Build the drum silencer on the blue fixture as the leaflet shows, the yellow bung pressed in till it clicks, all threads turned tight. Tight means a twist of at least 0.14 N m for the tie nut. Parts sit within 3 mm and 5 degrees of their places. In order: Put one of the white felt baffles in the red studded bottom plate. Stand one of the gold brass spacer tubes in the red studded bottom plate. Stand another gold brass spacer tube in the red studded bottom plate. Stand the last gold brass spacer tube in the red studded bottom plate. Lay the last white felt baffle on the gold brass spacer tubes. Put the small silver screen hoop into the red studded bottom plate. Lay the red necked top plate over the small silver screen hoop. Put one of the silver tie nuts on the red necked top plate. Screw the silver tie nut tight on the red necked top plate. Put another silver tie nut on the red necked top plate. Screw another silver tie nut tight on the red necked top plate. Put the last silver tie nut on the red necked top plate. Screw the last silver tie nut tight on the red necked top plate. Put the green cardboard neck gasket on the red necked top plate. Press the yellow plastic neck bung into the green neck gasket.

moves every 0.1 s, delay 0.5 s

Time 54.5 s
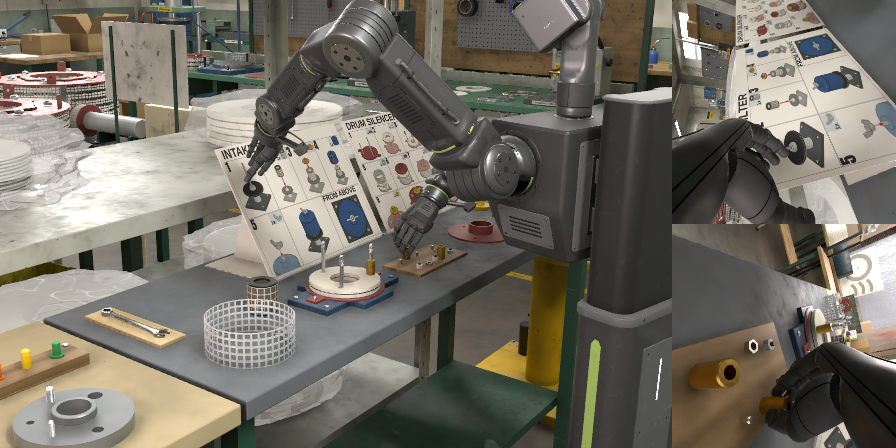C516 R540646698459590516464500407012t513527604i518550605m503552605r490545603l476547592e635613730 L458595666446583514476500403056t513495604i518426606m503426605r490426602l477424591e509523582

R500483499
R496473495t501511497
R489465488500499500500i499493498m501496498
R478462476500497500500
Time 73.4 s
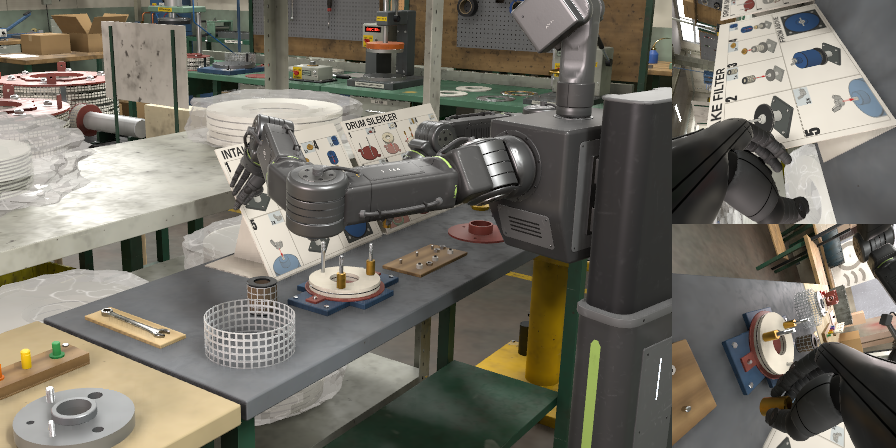C516 R525623685461590518458500409010t513528604i518550606m503551606r490545603l477546591e616581733 L452608657445583509484500401036t513485604i518436606m503436605r490436602l477434592e493582561

R469500465500496502500
R482500477
L502499500
hold
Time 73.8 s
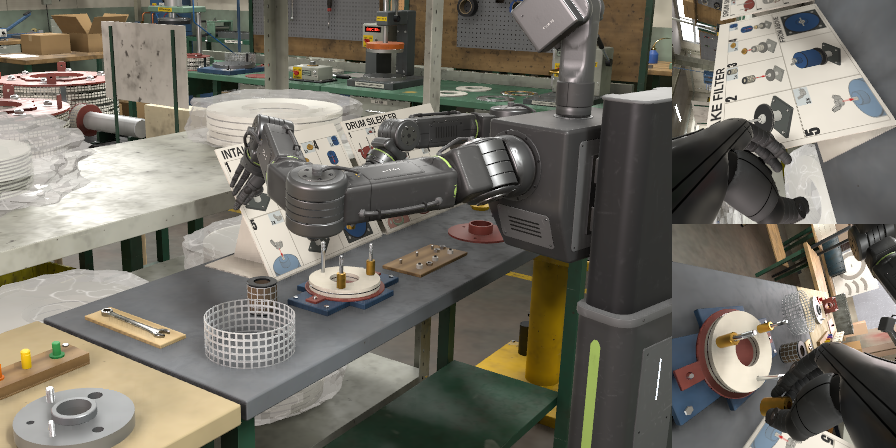C516 R508621673460590516464500407010t513528604i518549605m503551605r490545603l477546591e595581722 L452608657445583509484500401036t513485604i518436606m503436605r490436602l477434592e493582561

Rt501508497i499495498m500496498
hold
hold
R502502499t501509498
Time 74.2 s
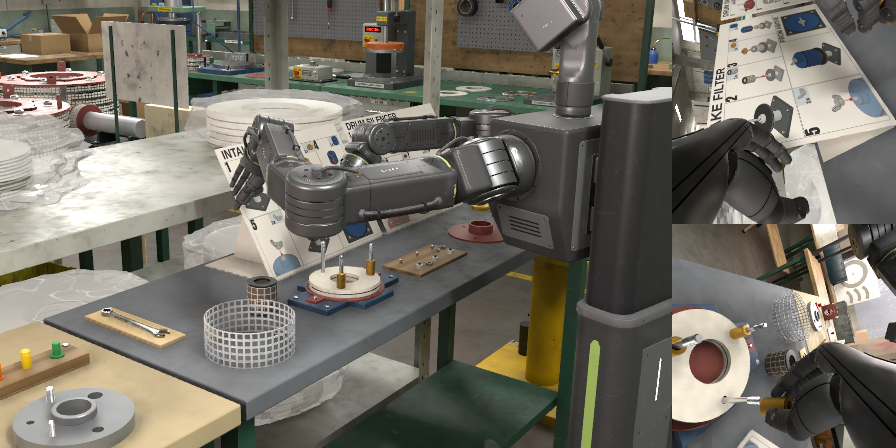C516 R495621660459590513469500405010t513528604i518549605m503551605r490545603l477546591e584581710 L452608657445583509484500401036t513485604i518436606m503436605r490436602l477434592e493582561

R503505500
R503507500
R502508500
R502507500
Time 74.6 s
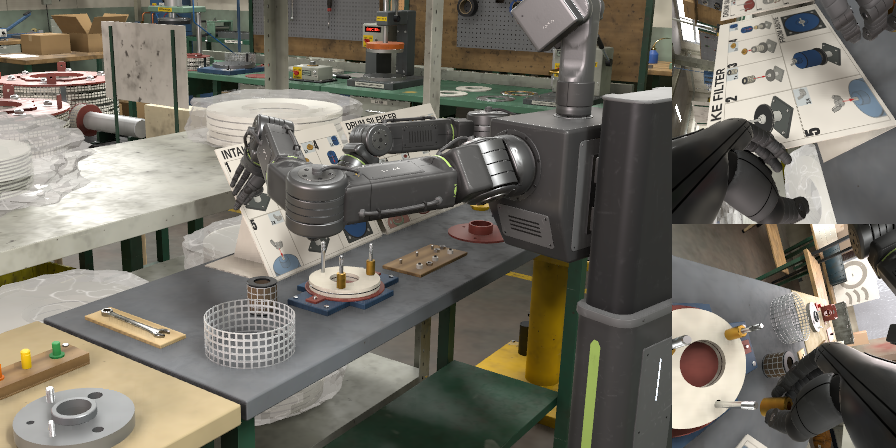C516 R494621658458590513470500405011t513527604i517550605m503551605r490545603l477546591e583581709 L452608657445583509484500401036t513485604i518436606m503436605r490436602l477434592e493582561

R502507500
hold
hold
hold
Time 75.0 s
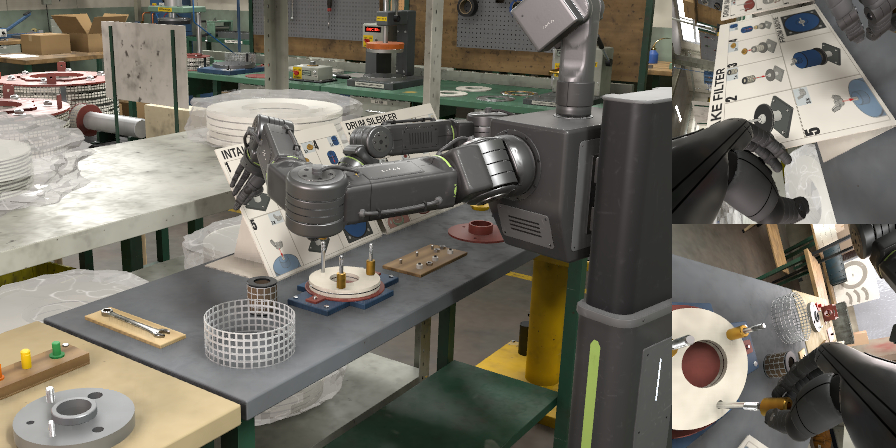C516 R494622658458590513470500405011t513527604i517550605m503550605r490545603l477546591e583582709 L452608657445583509484500401036t513485604i518436606m503436605r490436602l477434592e493582561

hold
R501508499
R501517499
R501525499
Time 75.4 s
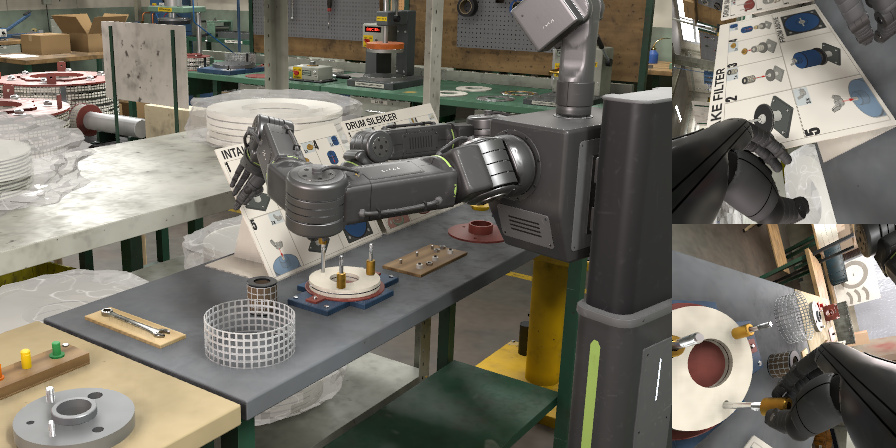C516 R494624658458590513470500405011t513527604i517550605m503550605r490545603l477546591e583583709 L452608657445583509484500401036t513485604i518436606m503436605r490436602l477434592e493582561

R502529500
R502529500
R502527500t500509497i500495499
R502521499
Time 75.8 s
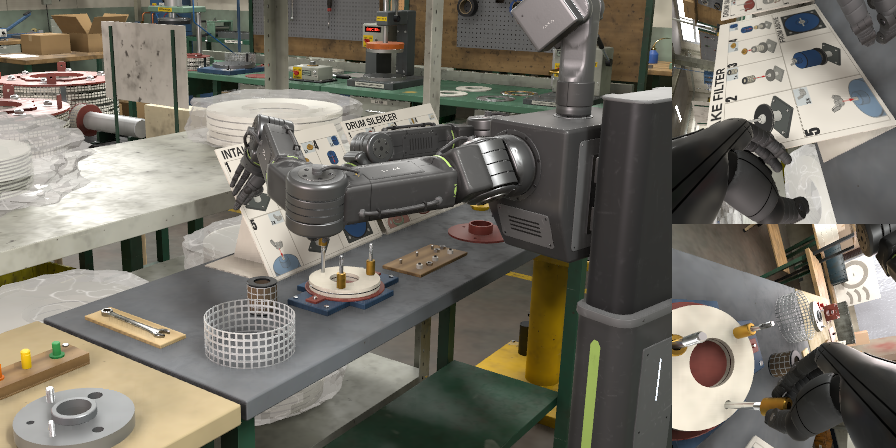C516 R494626658458590513470500405011t513527604i517550605m503550605r490545603l477546591e583584709 L452608657445583509484500401036t513485604i518436606m503436605r490436602l477434592e493582561

R502515499e498505497
R501509500e499502498
Rt500507498i500496499m501498499
Rt500502500i500499500m500499500
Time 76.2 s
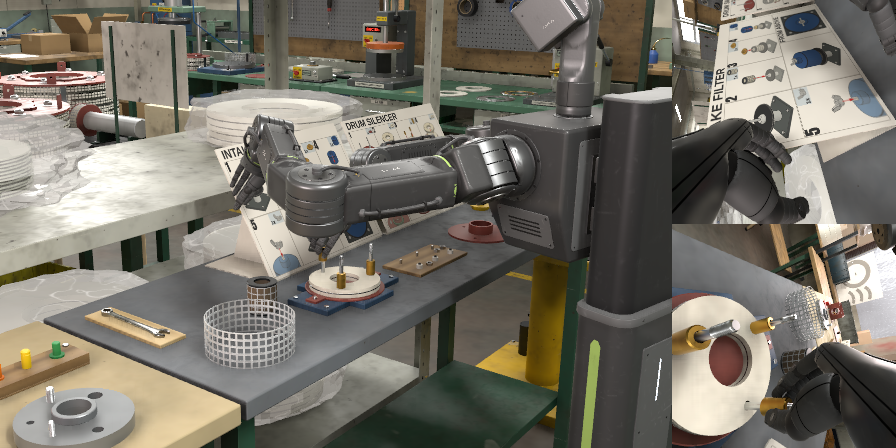C516 R494634658458590513470500405011t513527604i517549605m503550605r490545603l477546591e583589709 L452608657445583509484500401036t513485604i518436606m503436605r490436602l477434592e493582561

Rt500499500i500501500m500501500r500501500l500501500
Rt500499500i500501500r500502500l500502500
Rt500498500i500502500m500502500r500503500l500503500
Rt500498500i500503500m500503500r500503500l500503500
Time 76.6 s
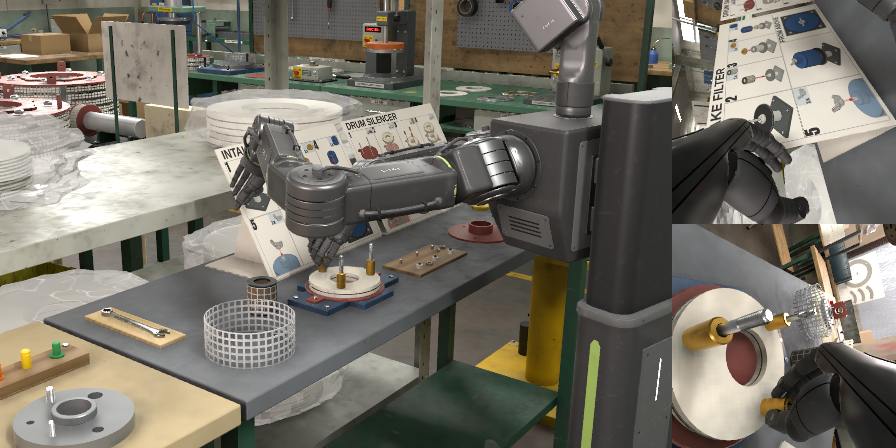C516 R494639658458590513470500405011t512527604i517549606m503551605r490545603l477546591e583591708 L452608657445583509484500401036t513485604i518436606m503436605r490436602l477434592e493582561

Rt500495500i500507500m500506500r500507500l500507500
Rt501493500i500510500m500508500r500510499l500509501
Rt501495500m500506500l500509501
Ri500504499r500509500l500509500
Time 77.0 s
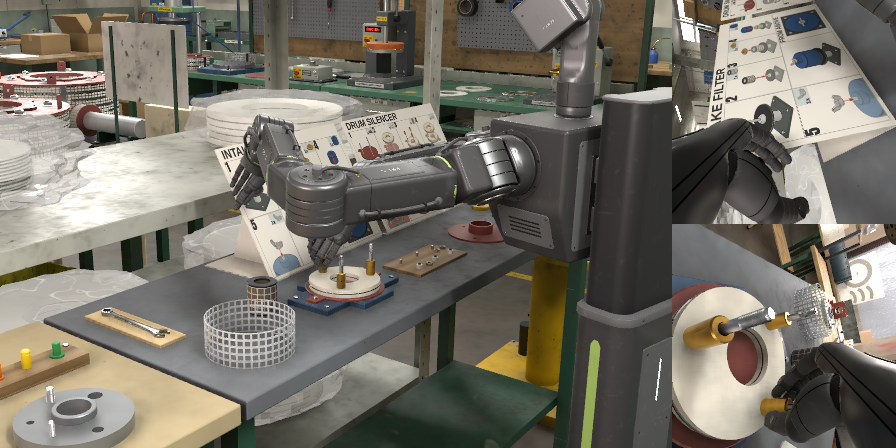C516 R494640658458590513470500405014t512525604i518551606m503552605r490546603l477548591e583591708 L452608657445583509484500401036t513485604i518436606m503436605r490436602l477434592e493582561

hold
hold
hold
hold
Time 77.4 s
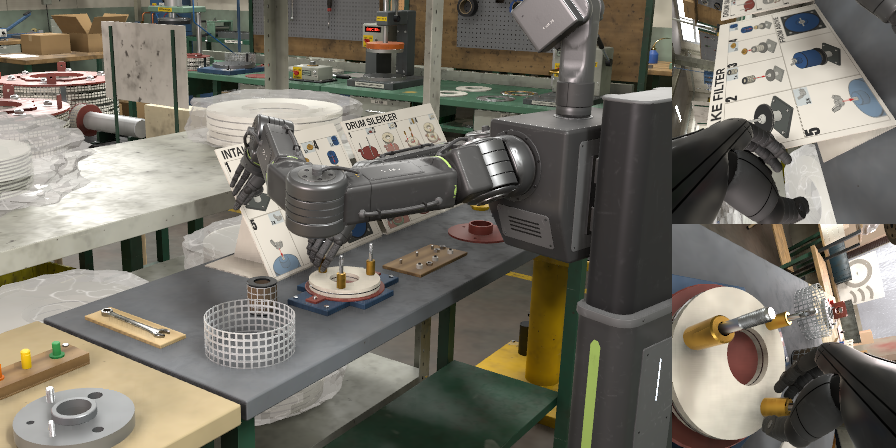C516 R494640658458590513470500405028t512519605i518559606m503559605r489555602l477556592e583591708 L452608657445583509484500401036t513485604i518436606m503436605r490436602l477434592e493582561

R502487499
R502473499
R502460500
R502453501t500497500i500502500m500503500r500503500l500502500
R503451508500502500500t500492500i500508500m500508500r500508500l500508500
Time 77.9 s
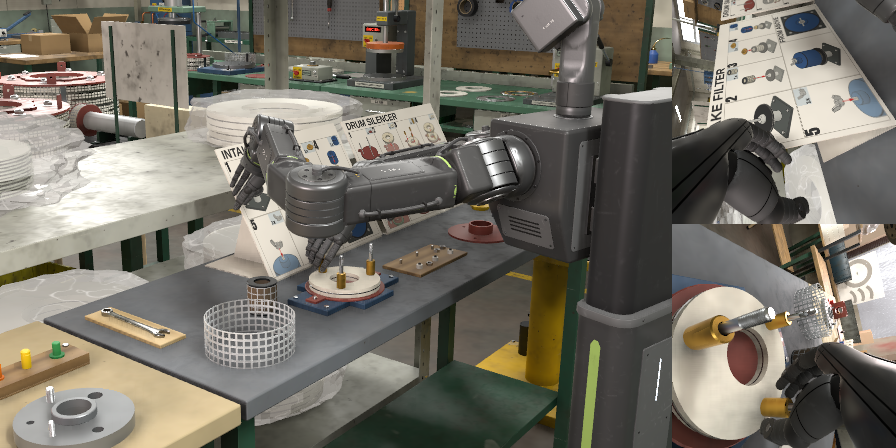C516 R494640658458590513470500405031t513518605i518561605m503561605r489562602l477563592e583591708 L452608657445583509484500401036t513485604i518436606m503436605r490436602l477434592e493582561

R506452517500504500500t500498500i500502500m500502500r500502500l500502500
R511460535500508500500t500494500i500505500m500505500r500505500l500505500e517476521
R517469552500511500500t500491500i500509500m500509500r500509500l500506500e525480529
R522478565500514500500t500489500i500510500m500511500r500510500l500507499e534484534
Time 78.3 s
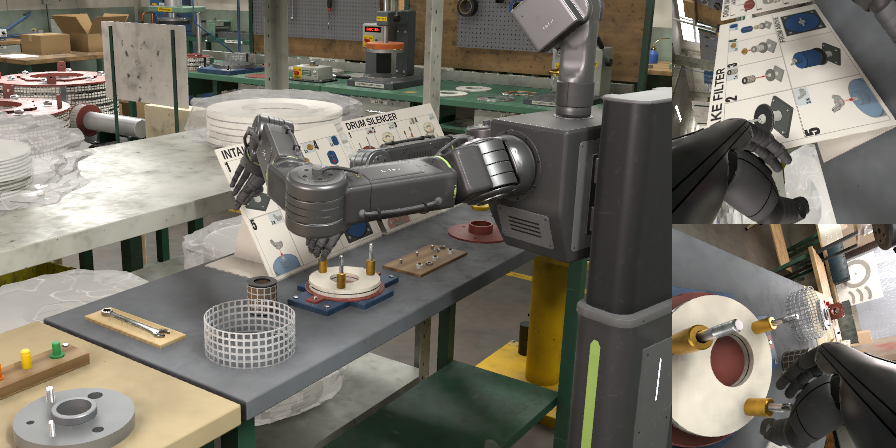C516 R494632658458590513470500405031t513518605i518562605m503561605r489562602l477564592e583588709 L452608657445583509484500401036t513485604i518436606m503436605r490436602l477434592e493582561

R526484571500515499500i500507500r500507500e540488535
R529488572500516499500l500503499
R532490572500517499500
R534490571500517500500
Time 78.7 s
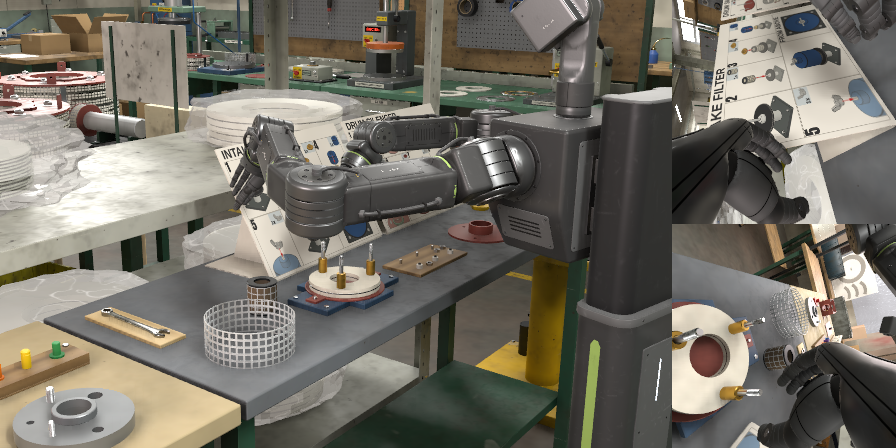C516 R496619664459590515465500406044t513511605i518568605m503567605r489568602l477570592e585581712 L452608657445583509484500401036t513485604i518436606m503436605r490436602l477434592e493582561

R536490570500517500500
R538490569500518499500e549493523
R540490568500518499500e549493520
R542490567500518499500e550490517
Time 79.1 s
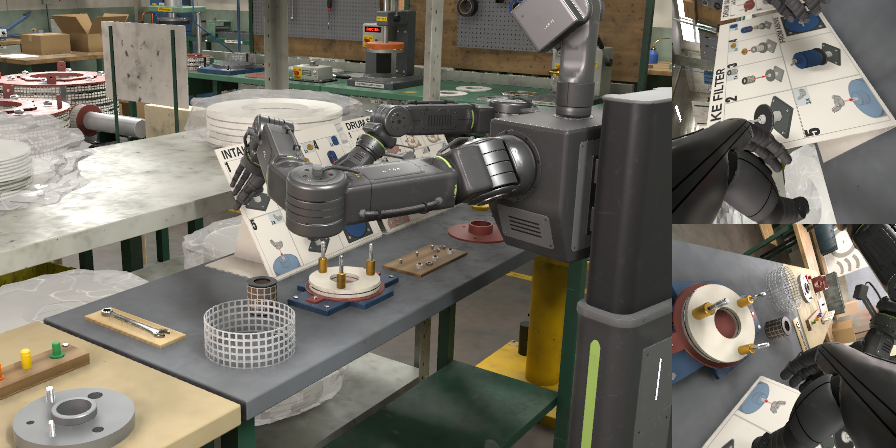C516 R503614685462590521451500413062t513502605i518576605m503577605r489577602l477575592e597576723 L452608657445583509484500401036t513485604i518436606m503436605r490436602l477434592e493582561

R543490566500518499500
R544489565500518499500
R545489564500518499500
R546489564500518500500
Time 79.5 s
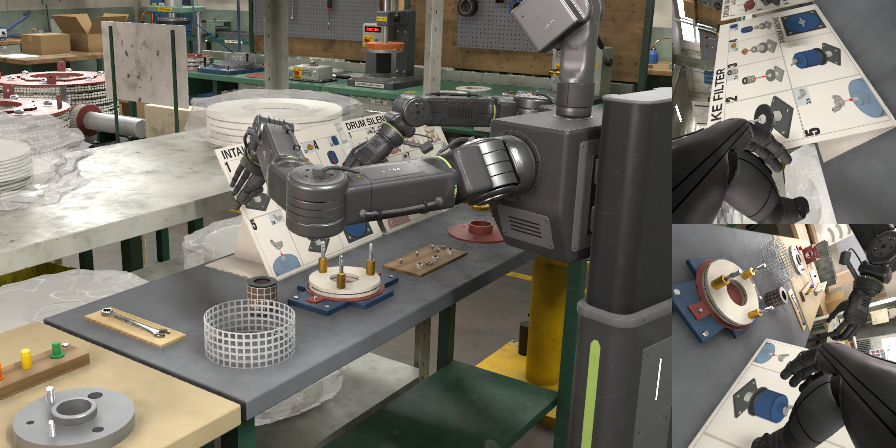C516 R514611707467590528436500423062t513502605i518577605m503577605r489577602l477578591e612575732 L452608657445583509484500401036t513485604i518436606m503436605r490436602l477434592e493582561

R548490563500518500500
R549490562500519500500e542496502
R550490561500519499500e540495500
R550489561500519499500e539495498
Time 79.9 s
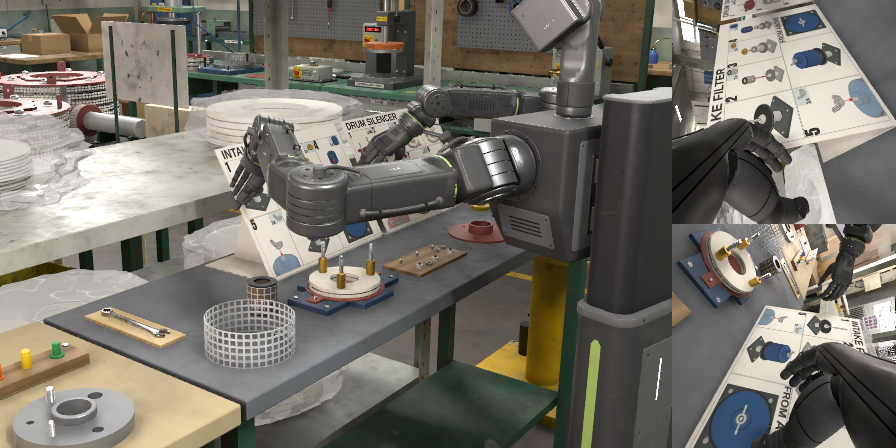C516 R526608727473590533422500437062t513502605i518577605m503577605r489577602l477578591e627573737 L452608657445583509484500401036t513485604i518436606m503436605r490436602l477434592e493582561

R551489560500518499500e536498497
R552490560500518500500e534498496
R553490559500518500500
R554490558500518500500
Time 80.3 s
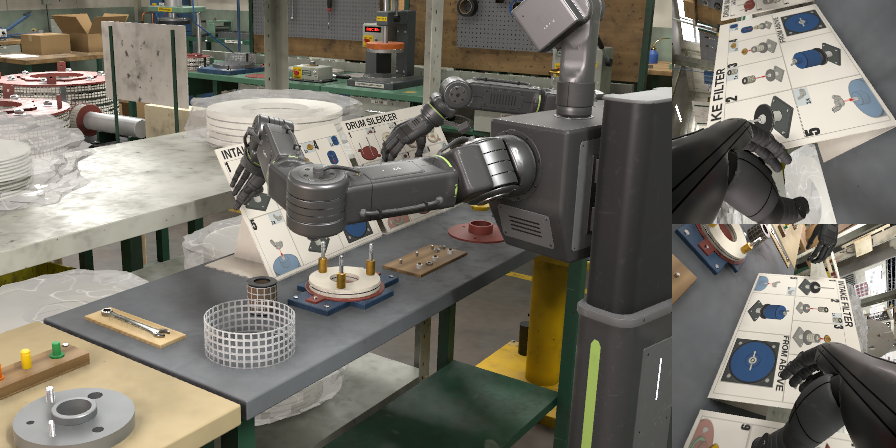C516 R539605745479590537413500451062t513502605i518577605m503577605r489577602l477578591e641573738 L452608657445583509484500401036t513485604i518436606m503436605r490436602l477434592e493582561

R555490556500517500500
R557490555500517499500
R558491554500517499500
R559490553500517499500e519497494
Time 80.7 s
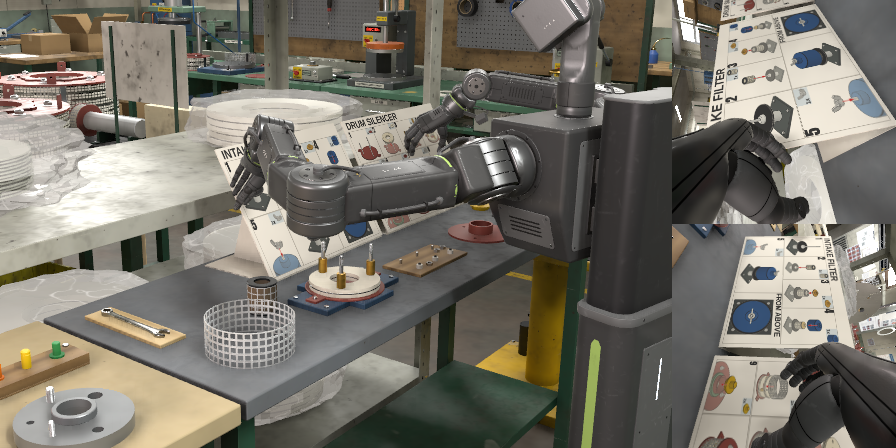C516 R554602763487591540405500468062t513502605i518577605m503577605r489577602l477578591e653571738 L452608657445583509484500401036t513485604i518436606m503436605r490436602l477434592e493582561

R560491552500517500500
R561491550500516500500
R563492548500516500500
R565496546500516500500
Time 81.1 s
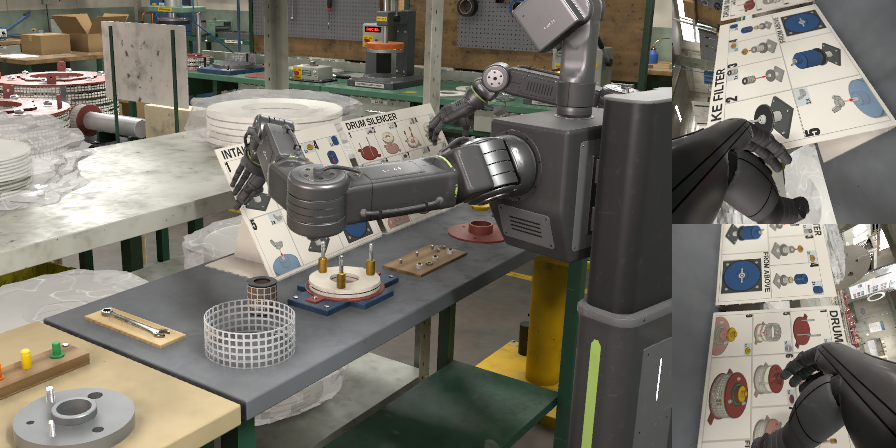C516 R573599783495591541401500488062t513502605i518577605m503577605r489577602l477578591e662572736 L452608657445583509484500401036t513485604i518436606m503436605r490436602l477434592e493582561

R565502543500516500500
R564514540500515500500
R562526536501514499500e512507495
R558540531501513499500
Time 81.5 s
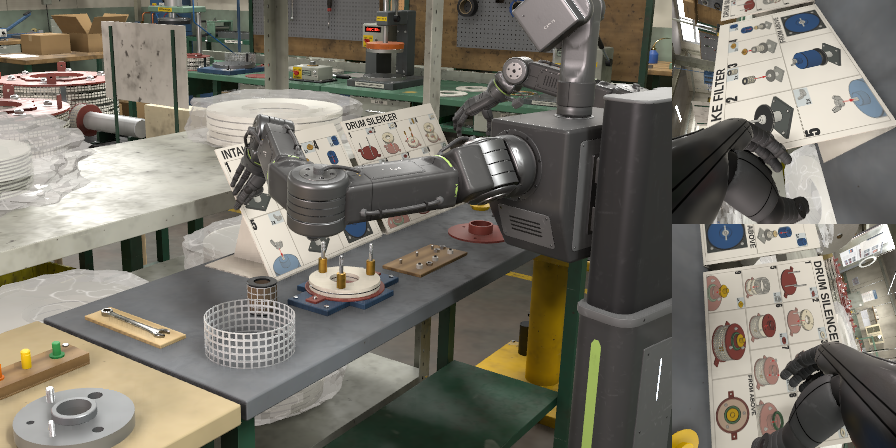C516 R591597799502591541400500506062t513502605i518577605m503577605r489577602l477578591e667571734 L452608657445583509484500401036t513485604i518436606m503436605r490436602l477434592e493582561

R553549527501511499500
R546558522500509500500
R538564517500508500500
R530567513500506500500
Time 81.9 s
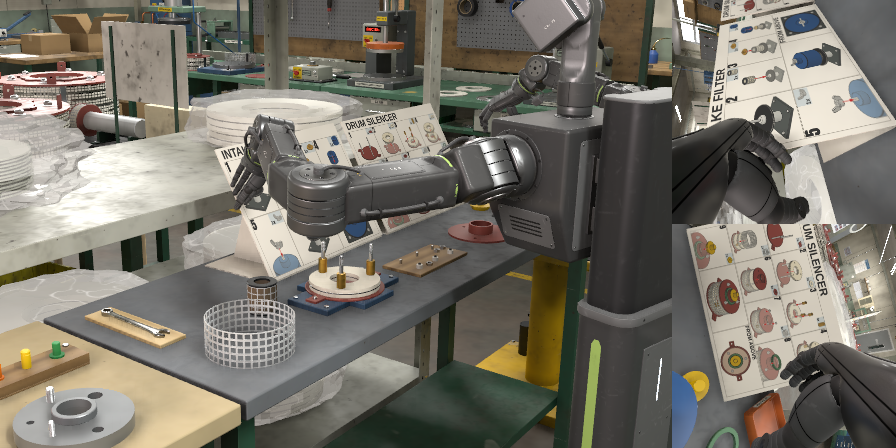C516 R610598813508592539402499522062t513502605i518577605m503577605r489577602l477578591e671572733 L453608657445583509484500401036t513485604i518436606m503436605r490436602l477434592e493582561

R524566509501505499500
R518557506
R513545503501503500500
R508529501
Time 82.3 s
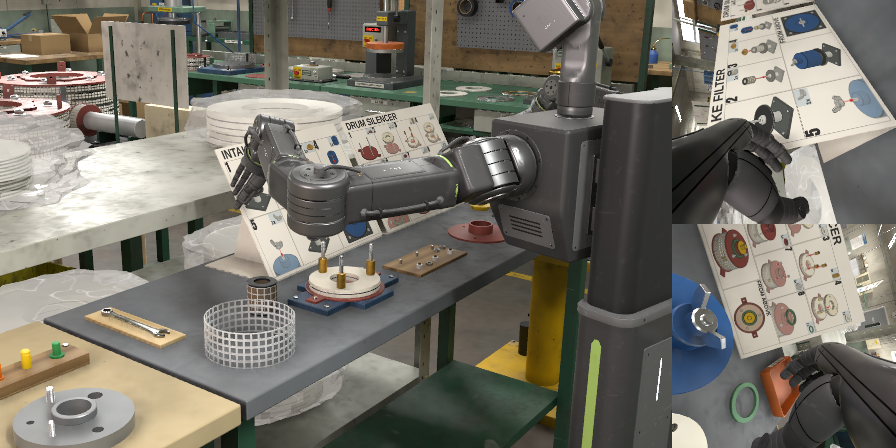C516 R626613821513591538405500533062t513502605i518577605m503577605r489577602l477578591e674576732 L453608657445583509484500401036t513485604i518436606m503436605r490436602l477434592e493582561

R504515500500501500500
hold
hold
hold
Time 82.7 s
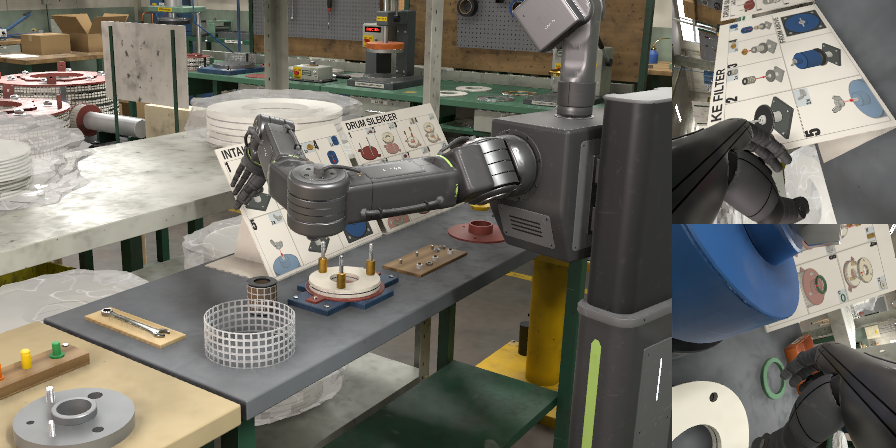C516 R633633824515591538407500537062t513502605i518577605m503577605r489577602l477578591e674583732 L453608657445583509484500401036t513485604i518436606m503436605r490436602l477434592e493582561

hold
hold
hold
R499498498
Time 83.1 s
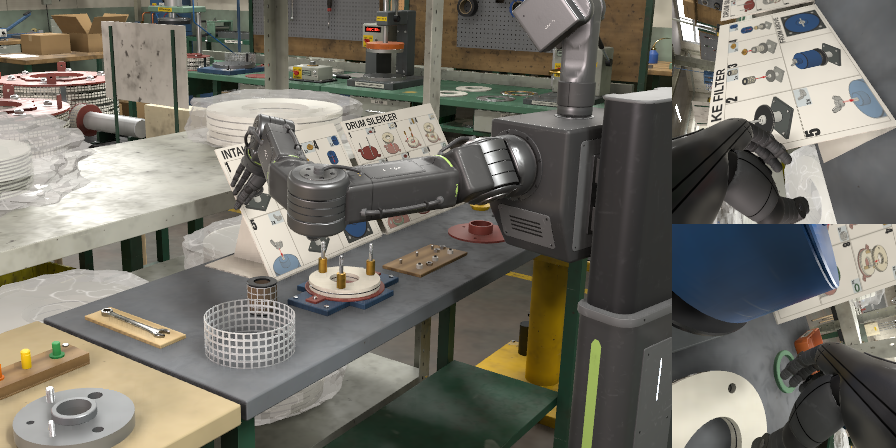C516 R635638825516591538408500538062t513502605i518577605m503577605r489577602l477578591e673586732 L453608657445583509484500401036t513485604i518436606m503436605r490436602l477434592e493582561

hold
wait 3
R501510499
R501520499
R501526499e493508501
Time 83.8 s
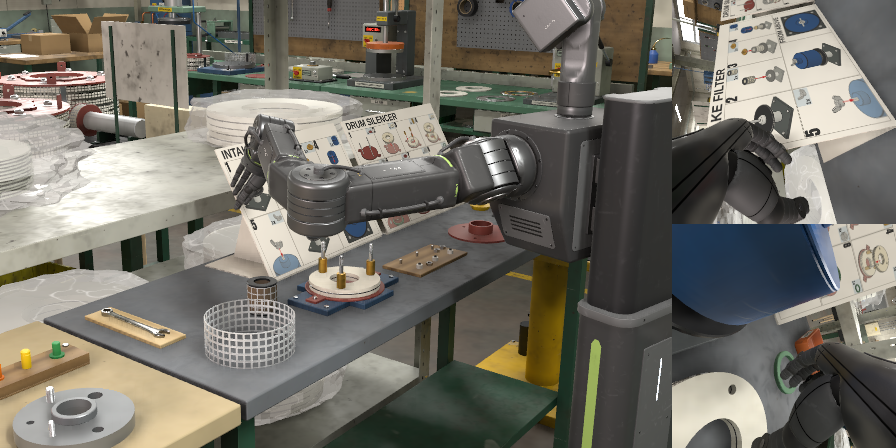C516 R635638825516591537408500538062t513502605i518577605m503577605r489577602l477578591e673586732 L453608657445583509484500401036t513485604i518436606m503436605r490436602l477434592e493582561

R501525499
R501522499
R501518498
hold
hold
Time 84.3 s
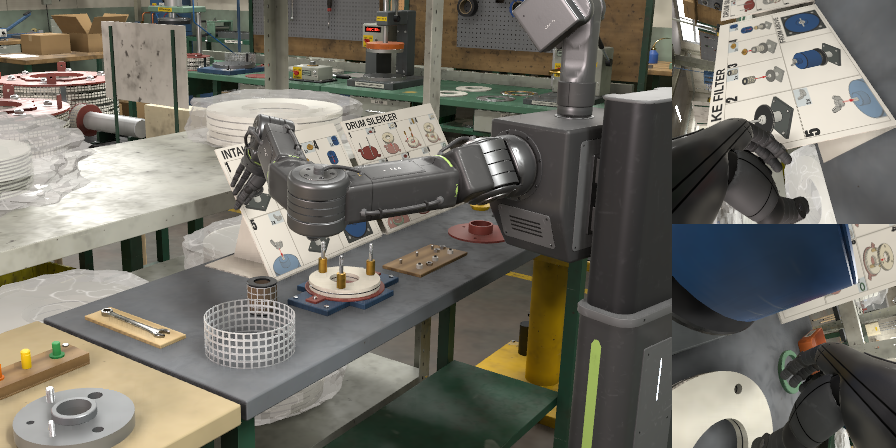C516 R635641825516591537408500538062t513502605i518577605m503577605r489577602l477578591e673587732 L453608657445583509484500401036t513485604i518436606m503436605r490436602l477434592e493582561

R501502499
hold
hold
R500499499t500503500i500497500m500497500r500498500l500497501
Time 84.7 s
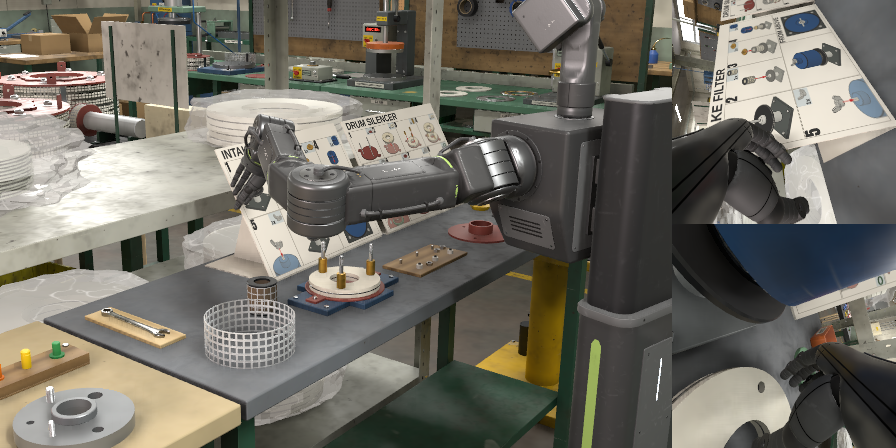C516 R635648824516591537408500538062t513502605i518577605m503577605r489577602l477578591e671589732 L453608657445583509484500401036t513485604i518436606m503436605r490436602l477434592e493582561

Rt500505500i500494500m500495500r500496500l500495501
Rm500495500r500496500
Rt500504500i500495500m500495500r500495500l500495500
Rt500504500i500495500m500495500r500495500l500495500
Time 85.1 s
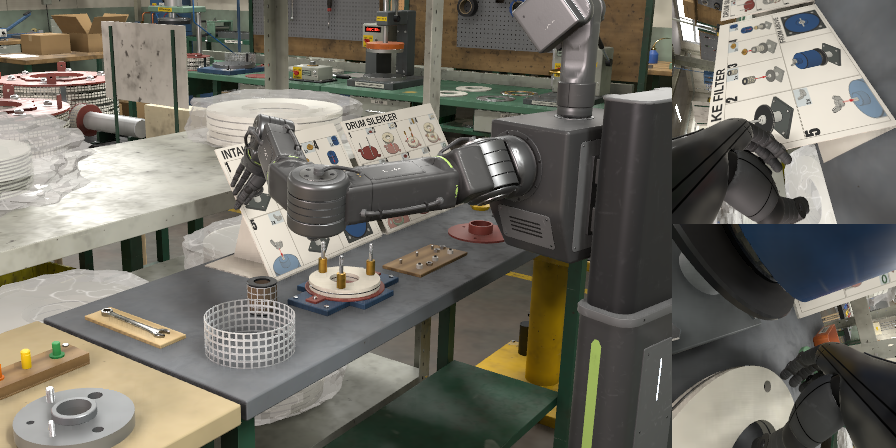C516 R635649824516591537408500538062t513502605i518577605m503577605r489577602l477578591e671590732 L453608657445583509484500401036t513485604i518436606m503436605r490436602l477434592e493582561

Rt500504500i500495500m500495500r500495500l500495500
Rt500504500i500495500m500495500r500495500l500495500
Rt500504500i500495500m500495500r500495500l500495500
Rt500504500i500495500m500495500r500495500l500495500
Rt500504500i500501500m500495500r500495500l500495500
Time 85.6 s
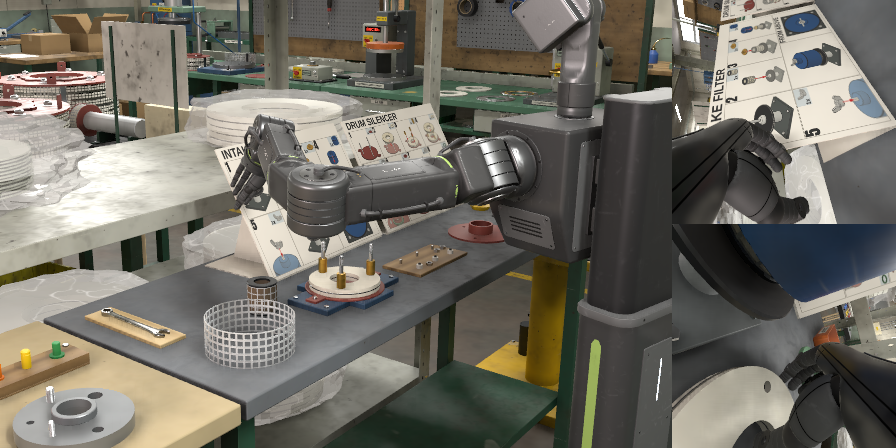C516 R635649824516591537408500538052t513507605i518570605m503571605r489572602l477572592e671590732 L453608657445583509484500401036t513485604i518436606m503436605r490436602l477434592e493582561

Rt500499500m500495500r500494500l500495500
Rt500506499i500496499m500499499r500495500l500498500
Rt501518496i500489498m500496498l500499500
Rt502529492i500484497m501493498
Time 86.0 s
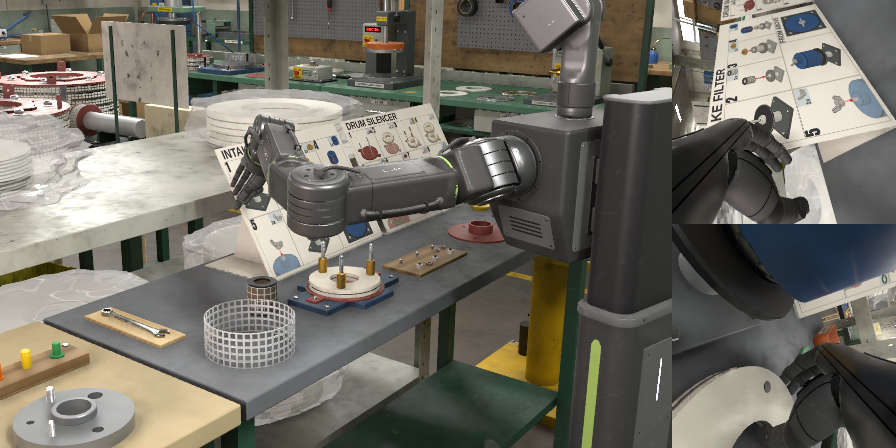C516 R635649824516591537408500538041t513511605i518565605m503565605r489566602l477565592e671590732 L453608657445583509484500401036t513485604i518436606m503436605r490436602l477434592e493582561

Rt503529492i499485497m501492498
Rt503529491i499483496m500490497r500498500l500498500
Rt502528492i499482496m500489497
Rr500495499
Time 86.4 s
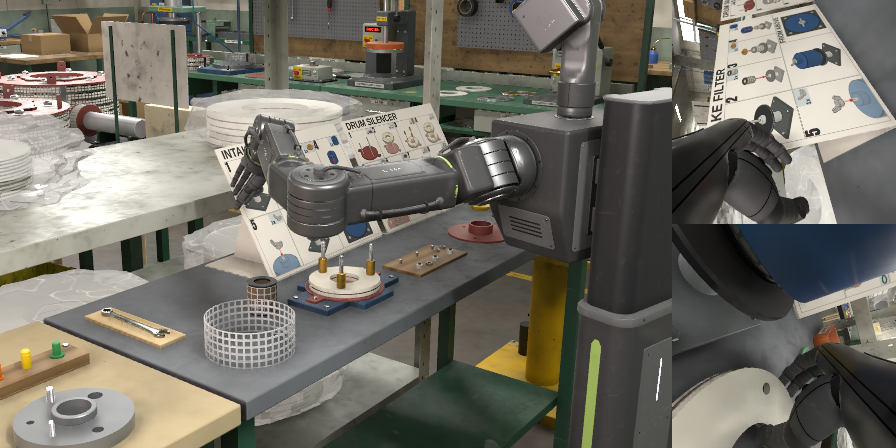C516 R635649824516591537408500538039t513512605i518564605m503562606r489559602l477559592e671590732 L453608657445583509484500401036t513485604i518436606m503436605r490436602l477434592e493582561

hold
hold
R501491499
R501482498
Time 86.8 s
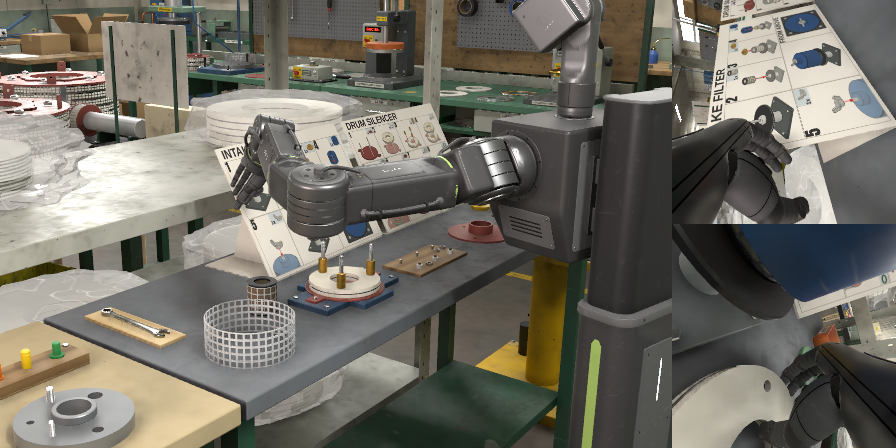C516 R635649824516591538408500538035t513516604i518563605m503563605r489558603l477559592e671590732 L453608657445583509484500401036t513485604i518436606m503436605r490436602l477434592e493582561

R506469495
R513460489
R526454479
R536450471
R537445467
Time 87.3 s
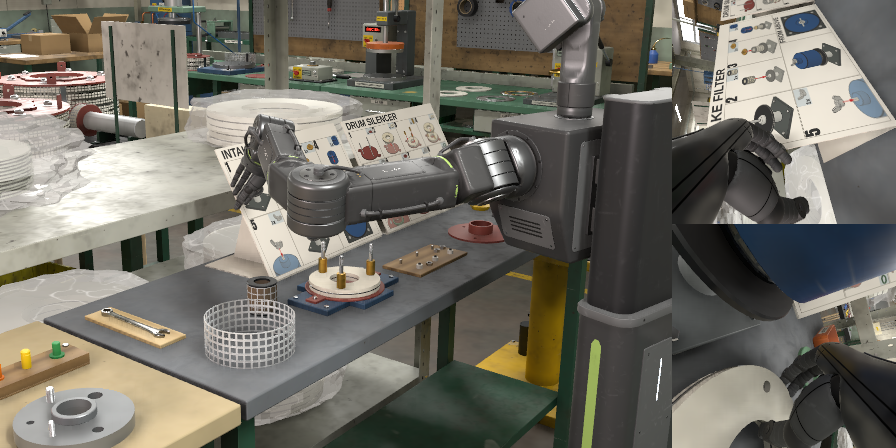C516 R635649824516591537408500538035t514515604i518562605m503562605r489557603l477558592e671590732 L453608657445583509484500401036t513485604i518436606m503436605r490436602l477434592e493582561

R529439467500499500500t500529491r501498499
R510434474500498500500
R492430481499496500500
R477428486499496500500r500496499
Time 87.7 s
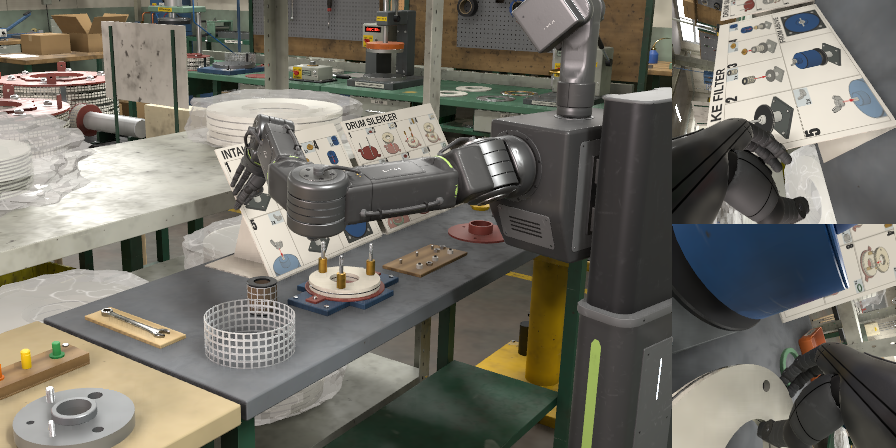C516 R639637821516591538408500538035t514515604i518562605m503562605r489556602l477558592e678585730 L452608657445583509484500401036t513485604i518436606m503436605r490436602l477434592e493582561

R468429487499495500500
R457438484500493500500e483485511
R447451480500492500500
R438468475500490500500
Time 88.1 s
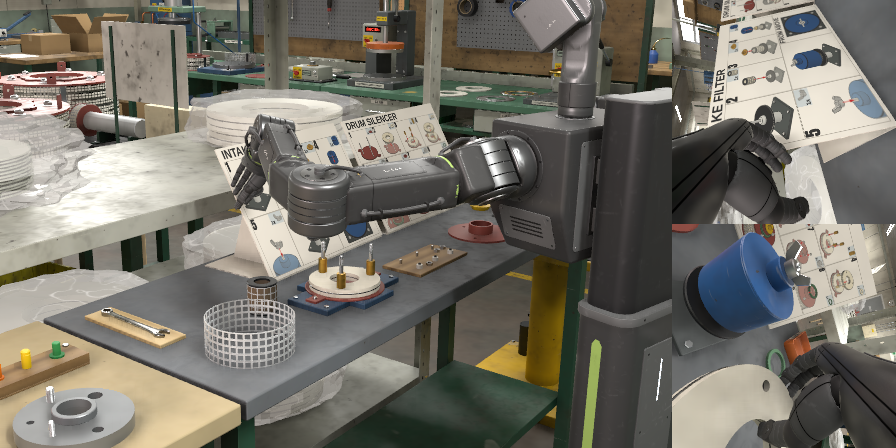C516 R647619812515591539407500537035t514515604i518562605m503562605r490557602l477558592e692579722 L453608657445583509484500401036t513485604i518436606m503436605r490436602l477434592e493582561

R432483470500490500500
R430493467500489500500t499529491
R429498463500488500500
R430500461500488500500
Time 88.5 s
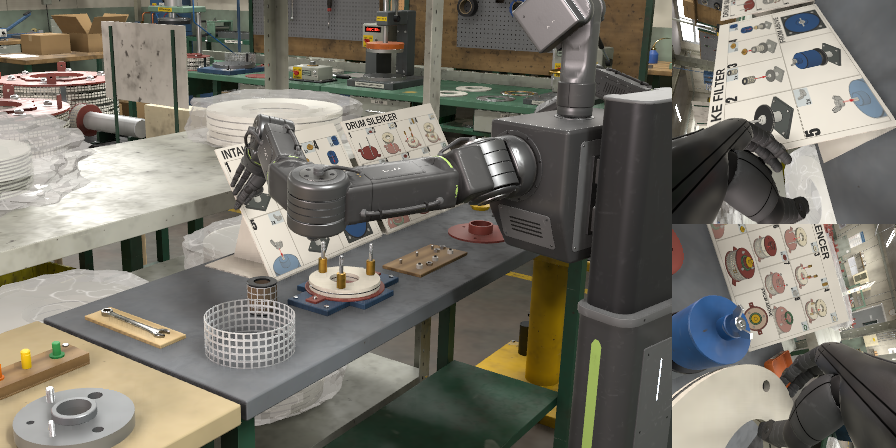C516 R637599809513591539405500532035t514515604i517562605m503562605r489556602l477558592e690576723 L453608657445583509484500401036t513485604i518436606m503436605r490436602l477434592e493582561

R432500458500488500500
R433501456500488500500e475495512
R434501454499487500500
R436502452499487501500
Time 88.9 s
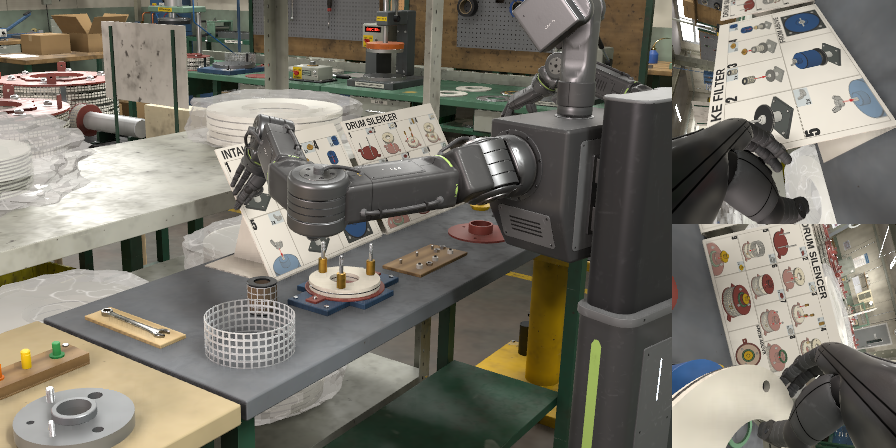C516 R616594800509591540402500522035t513515604i517562605m503562605r489556602l477558592e684573727 L453608657445583509484500401036t513485604i518436606m503436605r490436602l477434592e493582561

R437502450499487501500
R439505448500487501500
R441507447500487500500
R443509446500487500500
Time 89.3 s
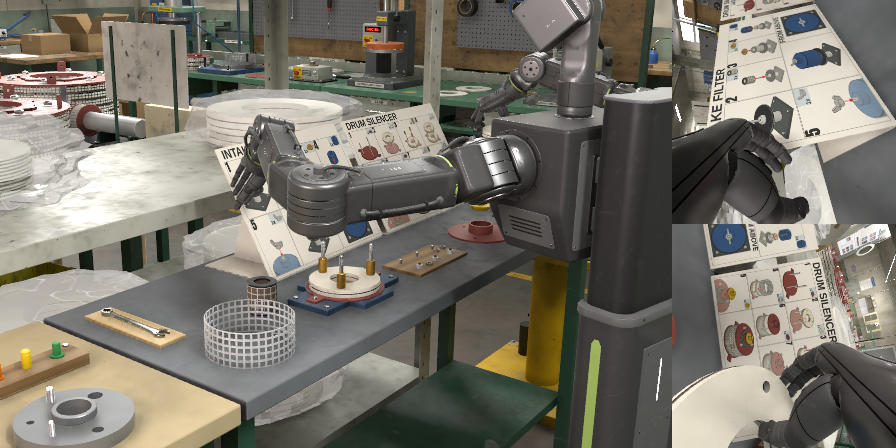C516 R595594788504591541400501510035t513515604i517562605m503562605r489557602l477558592e677573731 L453608657445583509484500401036t513485604i518436606m503436605r490436602l477434592e493582561

R444510445500487500500e462498509
R445511443500487500500e459499508
R446511442500486501500e459497506
R448512440500486500500e456500505
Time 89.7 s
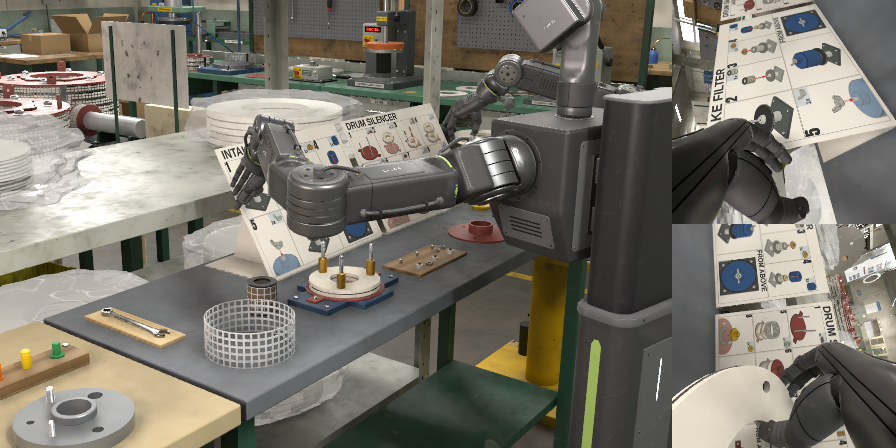C516 R575595773499591541400500496035t513515604i517562605m503562605r489557602l477558592e668572734 L452608657445583509484500401036t513485604i518436606m503436605r490436602l477434592e493582561

R450511439500486501500e454500503
R451511438499487500500
R452512438499487500500
R454512437499487500500
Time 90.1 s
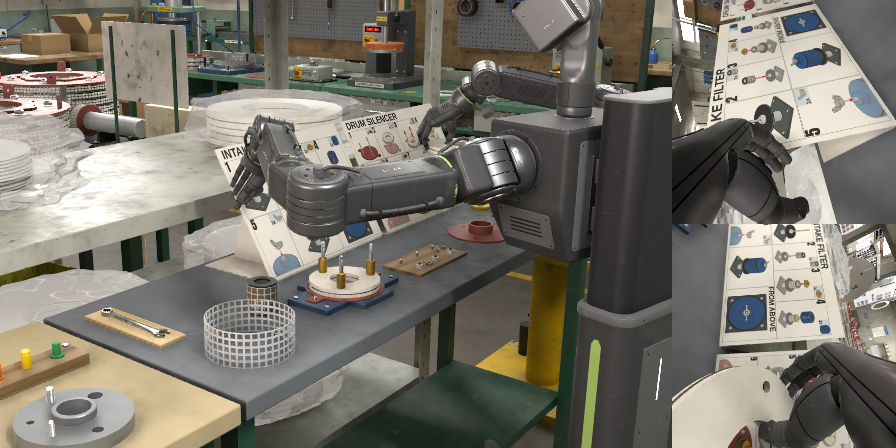C516 R560598759494591541401501484035t513515604i517562605m503562605r489557602l477558592e657572737 L452608657445583509484500401036t513485604i518436606m503436605r490436602l477434592e493582561

R455511436500487501500
R457511434500487501500e446503490
R458511433500487501500e446503487
R460511432500487500500t499529491r501496499e447501484
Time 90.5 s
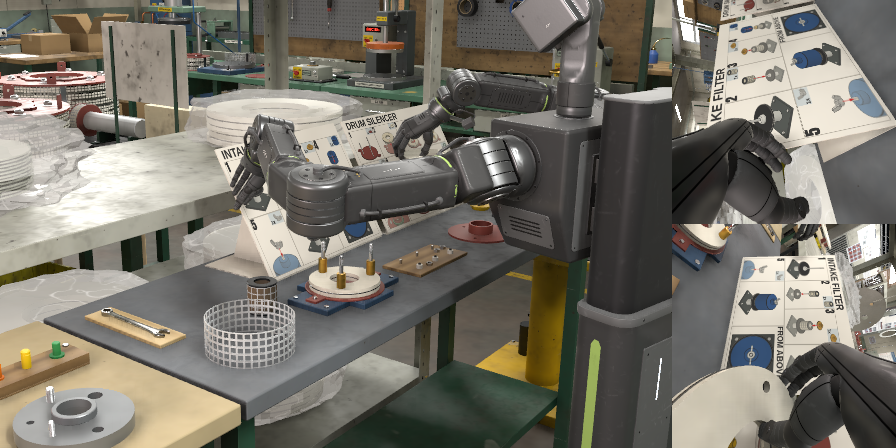C516 R544602741488591539404500470035t513515604i517562605m503562605r489557602l477558592e644572738 L452608657445583509484500401036t513485604i518436606m503436605r490436602l477434592e493582561

R462511432500487500500e447504481
R464511431500487500500e448505478
R466510430500487501500e449504475
R468510428500487501500
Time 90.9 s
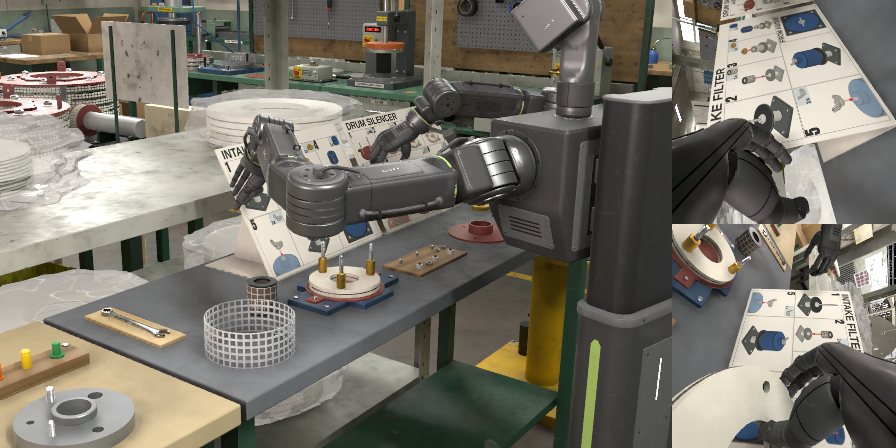C516 R527606719483591537410500456035t513515604i517562605m503562605r489557602l477558592e628573737 L452608657445583509484500401036t513485604i518436606m503436605r490436602l477434592e493582561

R470510427500488501500
R473511426500488501500
R476511425500488501500
R479514425500488500500
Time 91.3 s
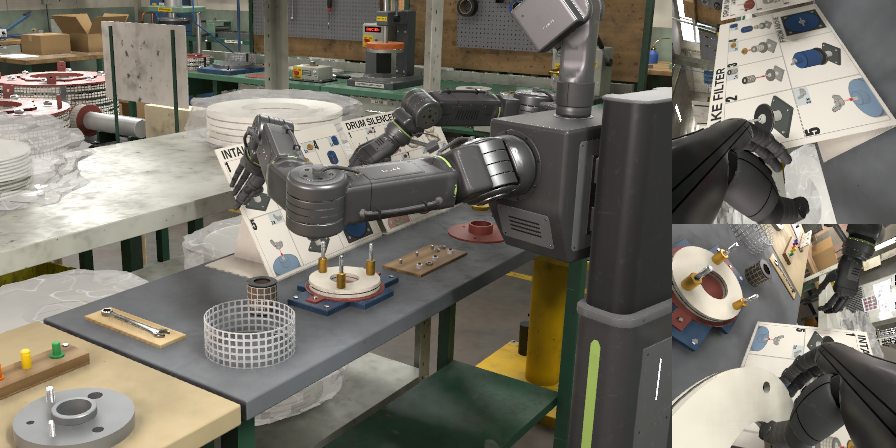C516 R515610698478591534417501445035t512515604i518562605m503562605r489557603l477558592e611573731 L452608657445583509484500401036t513485604i518436606m503436605r490436602l477434592e493582561

R481516425500489500500e460508458
R485517427500489500500e464507458
R488517431500490501500
R492515442500491501500
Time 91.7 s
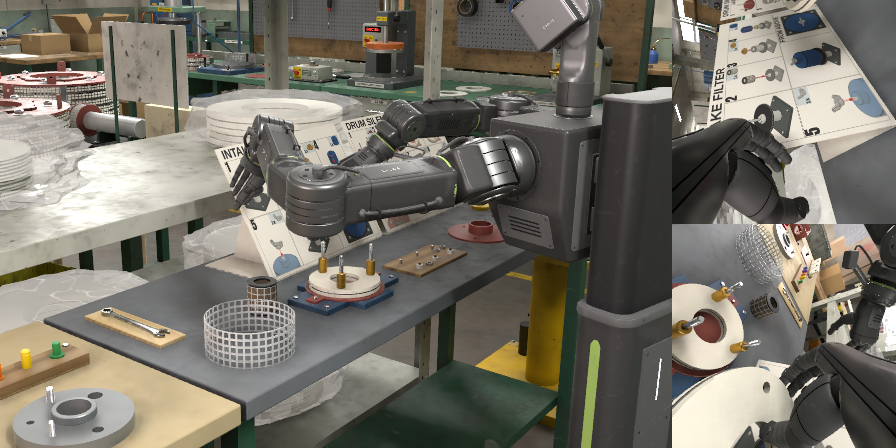C516 R505613676474591531425500434035t512515604i518562605m503562605r490557603l477558592e596575722 L452608657445583509484500401036t513485604i518436606m503436605r490436602l477434592e493582561

R495512454500493501500
R497508471
hold
hold
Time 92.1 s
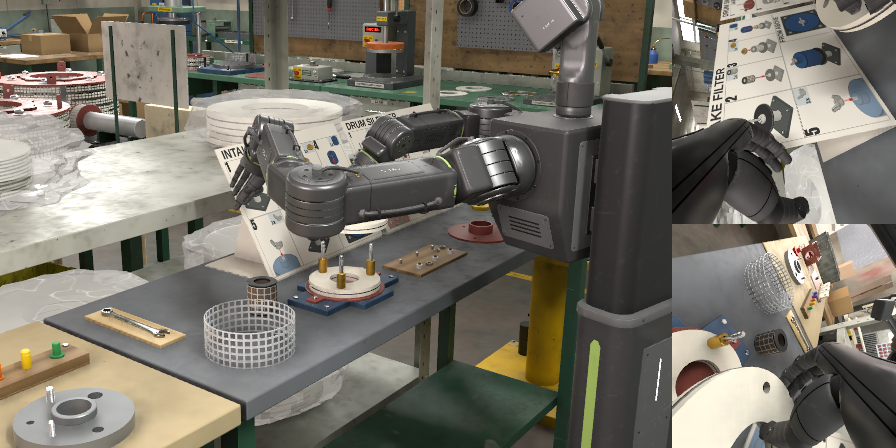C516 R499618653471591528433501426035t512515604i518562605m503562605r490557603l477558592e584577710 L452608657445583509484500401036t513485604i518436606m503436605r490436602l477434592e493582561

hold
hold
hold
hold
